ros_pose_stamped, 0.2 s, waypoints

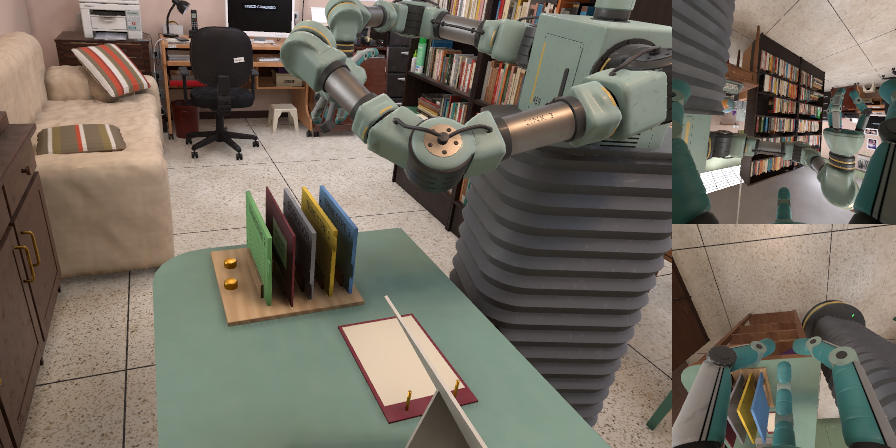R 515 -265 238, 0 0 -100, -95 31 0, 25, tips 0 -20 146, 18 10 146, -18 10 146. L 474 -44 328, -50 -71 -50, 84 -23 -50, 142, tips 0 104 131, 90 -52 133, -90 -52 133. Base. Camera 587 979 567, -7 -89 -46, -100 4 7
right_pose: {position: {x: 0.5146, y: -0.2653, z: 0.2376}, orientation: {x: -0.587, y: 0.810, z: 0.001, w: 0.003}}
right_gripper: {position: 0.0247}
right_thumb: {thumb_x: 0.0000, thumb_y: -0.0203, thumb_z: 0.1462}
right_index: {index_x: 0.0176, index_y: 0.0103, index_z: 0.1465}
right_middle: {middle_x: -0.0175, middle_y: 0.0103, middle_z: 0.1465}
left_pose: {position: {x: 0.4743, y: -0.0444, z: 0.3276}, orientation: {x: 0.613, y: 0.612, z: -0.491, w: 0.087}}
left_gripper: {position: 0.1421}
left_thumb: {thumb_x: 0.0000, thumb_y: 0.1044, thumb_z: 0.1313}
left_index: {index_x: 0.0897, index_y: -0.0518, index_z: 0.1327}
left_middle: {middle_x: -0.0897, middle_y: -0.0518, middle_z: 0.1327}
base: {forward: 0.0000, left: 0.0000, turn_left: 0.000}

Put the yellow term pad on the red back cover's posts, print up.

right_pose: {position: {x: 0.5146, y: -0.2659, z: 0.2375}, orientation: {x: -0.587, y: 0.810, z: 0.001, w: 0.003}}
right_gripper: {position: 0.0249}
right_thumb: {thumb_x: 0.0000, thumb_y: -0.0204, thumb_z: 0.1462}
right_index: {index_x: 0.0180, index_y: 0.0104, index_z: 0.1466}
right_middle: {middle_x: -0.0179, middle_y: 0.0104, middle_z: 0.1466}
left_pose: {position: {x: 0.4743, y: -0.0449, z: 0.3275}, orientation: {x: 0.613, y: 0.612, z: -0.491, w: 0.087}}
left_thumb: {thumb_x: 0.0000, thumb_y: 0.1043, thumb_z: 0.1313}
left_index: {index_x: 0.0909, index_y: -0.0523, index_z: 0.1328}
left_middle: {middle_x: -0.0909, middle_y: -0.0523, middle_z: 0.1328}
base: {forward: 0.0000, left: 0.0000, turn_left: 0.012}
